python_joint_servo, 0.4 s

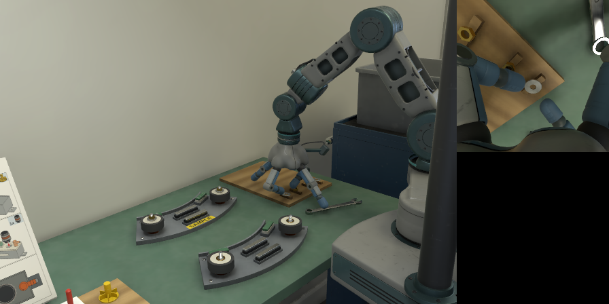R joints 53 -78 27 113 1 38 -77, 498 20 17, 3 0 -100, -20 98 0, 33, tips 0 -26 128, 125 0 138, 0 26 128, -124 0 138. Torso joints 565. Camera -448 787 582, 80 -49 -34, -53 -85 -4
arm.servo_j([0.926, -1.360, 0.470, 1.971, 0.013, 0.668, -1.345])
arm.gripper.move(0.033)
arm.move_thumb(0.000, -0.026, 0.128)
arm.move_index(0.125, 0.000, 0.138)
arm.move_middle(0.000, 0.026, 0.128)
arm.move_ring(-0.124, 0.000, 0.138)
torso.move(0.565)

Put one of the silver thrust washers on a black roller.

arm.servo_j([0.923, -1.358, 0.498, 1.978, 0.013, 0.631, -1.344])
arm.move_index(0.124, 0.000, 0.138)
arm.move_middle(0.000, 0.027, 0.128)
arm.move_ring(-0.125, 0.000, 0.138)
